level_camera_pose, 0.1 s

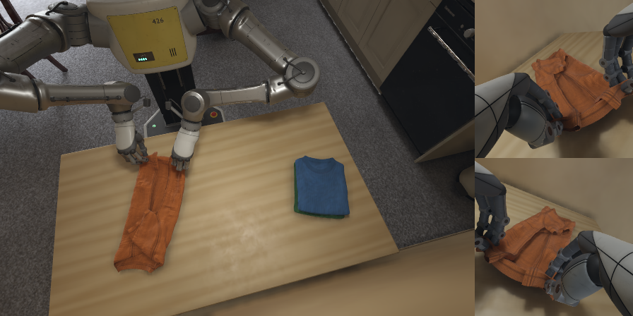R -334 809 413, 19 98 -8, -6 -7 -100, 1, tips 18 45 132, 25 62 135, 6 62 135, -11 57 132. L -203 811 396, -20 98 -3, 17 6 98, 0, tips 18 -46 131, 24 -62 135, 6 -63 134, -11 -60 131. Base. Camera 871, 0 89 45, 100 0 0
R417702353519598492494493400001t500500500i500500500m500500500r500500500 L449703349480598497517506598000t500500500i500500500m500500500r500500500 B500500500

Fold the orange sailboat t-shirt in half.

R416698350519598493494494400000t501513495i499491497m500494497 L449699346481598498517506598000t500489496i499509497m500504499r500501500
